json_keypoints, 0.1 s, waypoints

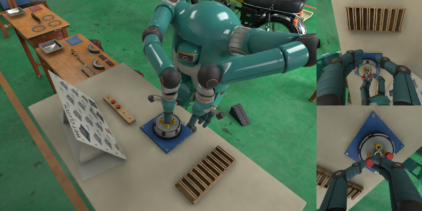R 444 200 127, -5 -5 -100, -73 -68 7, 10, tips 0 -15 145, 12 12 146, -12 12 147. L 427 348 205, -1 1 -100, 100 -1 -1, 27, tips 0 23 145, 12 -22 146, -12 -22 146. Base. Camera 882 630 848, -46 -52 -72, -76 65 1
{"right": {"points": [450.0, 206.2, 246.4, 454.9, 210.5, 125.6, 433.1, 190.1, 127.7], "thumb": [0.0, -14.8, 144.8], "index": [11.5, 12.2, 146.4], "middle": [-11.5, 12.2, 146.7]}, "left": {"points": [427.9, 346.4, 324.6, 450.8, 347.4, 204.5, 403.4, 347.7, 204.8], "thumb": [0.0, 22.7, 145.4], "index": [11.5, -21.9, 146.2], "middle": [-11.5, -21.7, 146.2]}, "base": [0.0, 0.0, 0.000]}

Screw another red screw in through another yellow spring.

{"right": {"points": [447.3, 204.0, 234.8, 448.9, 206.5, 114.4, 434.3, 192.9, 115.6], "thumb": [0.0, 5.1, 135.4], "index": [11.5, -3.3, 139.9], "middle": [-11.5, -4.6, 139.1]}, "left": {"points": [428.0, 345.6, 324.7, 451.1, 347.1, 204.6, 403.5, 347.2, 204.9], "thumb": [0.0, 23.6, 145.0], "index": [11.5, -22.5, 146.2], "middle": [-11.5, -21.3, 146.1]}, "base": [0.1, 0.0, 0.000]}
